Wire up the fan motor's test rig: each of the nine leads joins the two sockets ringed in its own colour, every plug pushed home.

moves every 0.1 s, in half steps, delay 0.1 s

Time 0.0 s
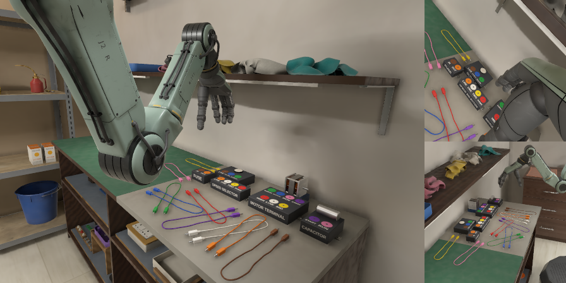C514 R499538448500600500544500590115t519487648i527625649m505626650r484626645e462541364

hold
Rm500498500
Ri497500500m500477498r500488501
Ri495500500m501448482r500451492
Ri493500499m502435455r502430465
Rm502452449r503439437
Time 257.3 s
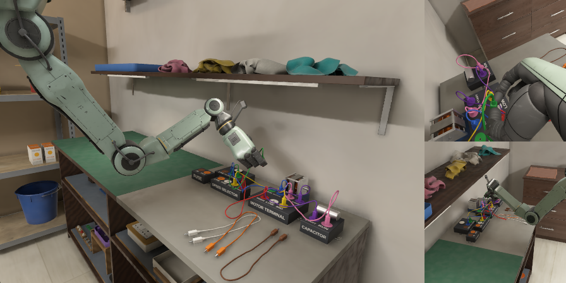C514 R549578469567568528511528405000t522543628i527568631m508554576r487552567e433569443

R550546542505506515500
R539548534502504517500
R528550524498504519500
R521552519496504520500
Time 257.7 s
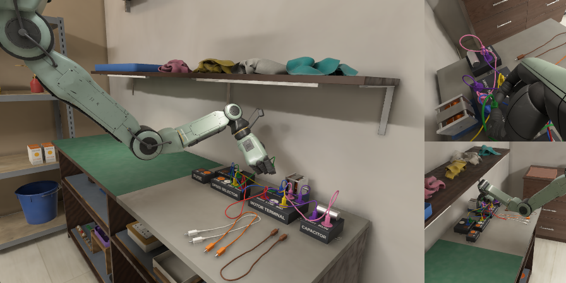C514 R559589477561575527503532405000t521542628i524568631m508554576r487552567e445558450

R516546514494502519500
R509536509490500521500
R503526505490500521500
R499512503
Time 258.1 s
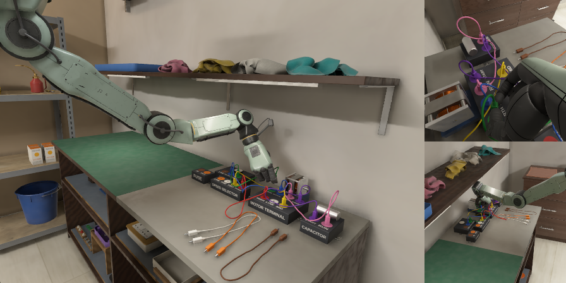C514 R562599479549584522497527404000t521542628i525568631m508554576r487552567e455546455

R498504501500500504500
Rt503514494i502487492
R500498500t503509496i502491495r500500499
Rt503508497i502492496
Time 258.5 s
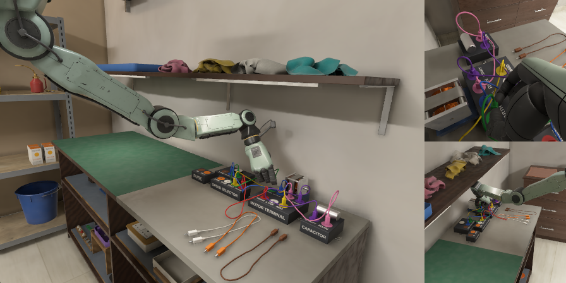C514 R562600479546586521496526403000t520542629i524568631m508554576r487552567e457541457

hold
R498502501494496496500
R497504504486486489500r500500501
R498506505479480486500t502509496i501492495
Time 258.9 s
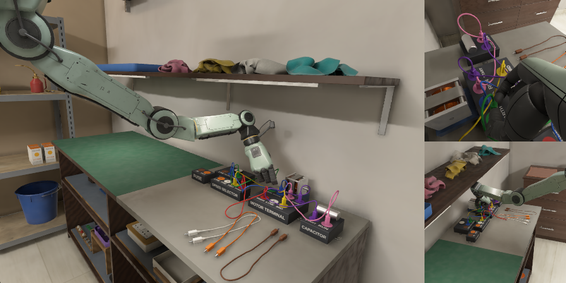C514 R561600480547586519499522403000t521542629i525568632m508554576r487552567e457542457

R498508505476476483500
R497512508476476483500t502510495i501490494
R496516506478478487500t502512495i502489494
R497512504486486489500t502513494i502488493
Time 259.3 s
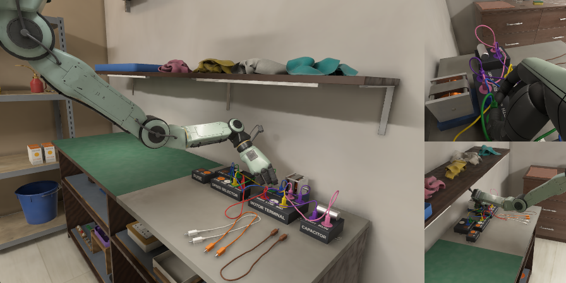C514 R561602481554583513518504402000t521542629i524568631m508554576r487552568e450550457

R498510501495494494500t503515493i503486492
R500506500t503513494i502488493
R499508498t502509496i501492495r500500499
R499510498t501508497i498492496
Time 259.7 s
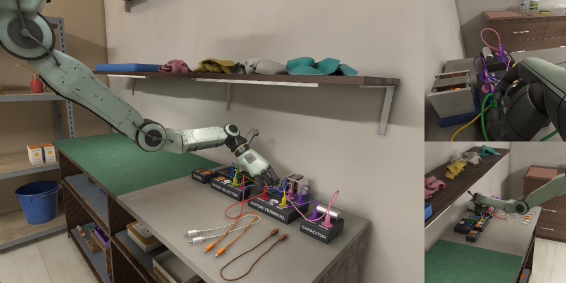C514 R561604481556582512523499403000t522543629i527568631m508554576r487552568e447553457

R500510500
hold
R500502500
hold
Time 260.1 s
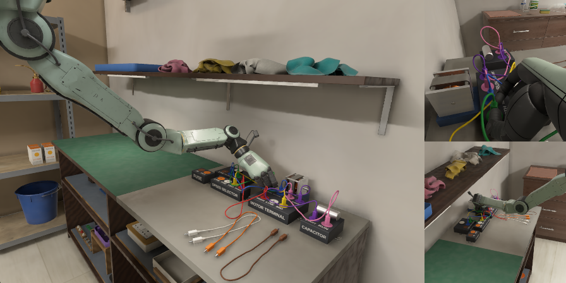C514 R561606481556582512523499403000t521542629i524568632m508554576r487552567e447553457

hold
R498508501499500498500t502509496i502491495r500500501
R498512501t503513493i503487492m500500501
R500514500497500499500t503517491i503484490
R500516500t503519490i503482489
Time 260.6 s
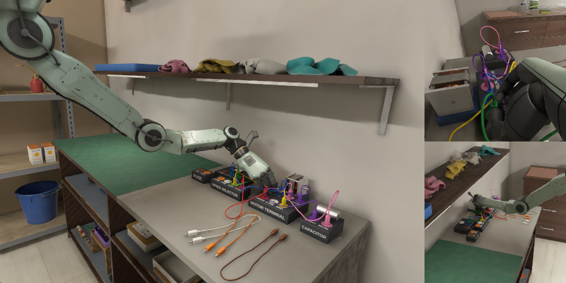C514 R561606481557581512523498403000t522542629i525568631m508554576r487552567e446553457

R499514498t503522488i502479487
R499516498t503524486i502477485m500500499
R499518498t504526484i504475482
R499520498t505527483i505474481
